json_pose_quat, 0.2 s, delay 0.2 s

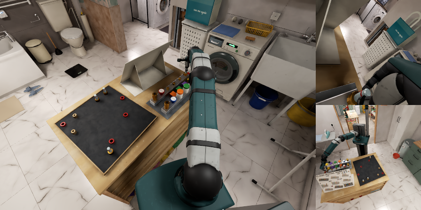R 775 -327 103, 0 0 -100, 90 -43 0, 4, tips 14 32 124, 17 58 126, 7 45 69. Base. Head -18 52. Camera 12 149 778, 59 -19 -79, -31 -95 0
{"arm": {"position": [0.775, -0.327, 0.103], "rotation": [0.002, 0.846, 0.533, 0.001], "gripper": 0.004, "thumb": [0.014, 0.032, 0.124], "index": [0.017, 0.058, 0.126], "middle": [0.007, 0.045, 0.069]}, "base": [0.000, 0.000, 0.000], "head": [-0.317, 0.904]}

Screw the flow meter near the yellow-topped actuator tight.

{"arm": {"position": [0.775, -0.326, 0.103], "rotation": [0.001, 0.846, 0.533, 0.001], "gripper": 0.010, "thumb": [0.009, 0.029, 0.124], "index": [0.022, 0.062, 0.126]}}
